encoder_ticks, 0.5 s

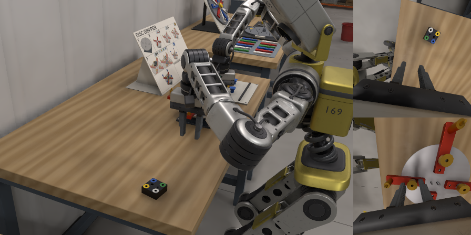R joints 130 27 -126 124 -66 60 150, 332 -97 92, 0 0 -100, 95 32 0, 34. L joints 103 82 -80 131 -73 106 -38, 294 312 164, 0 0 -100, 100 1 0, 33. Torso joints 337. Base. Camera 12 1158 662, 32 -83 -45, -92 -38 5
3524,2355,616,3457,1298,2733,3758,34,3220,2983,1138,3539,1216,3255,1614,33,337,0,0,2048

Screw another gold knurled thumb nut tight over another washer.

3449,2396,698,3457,1244,2810,3111,34,3221,2983,1138,3538,1217,3256,1614,33,337,0,0,2048
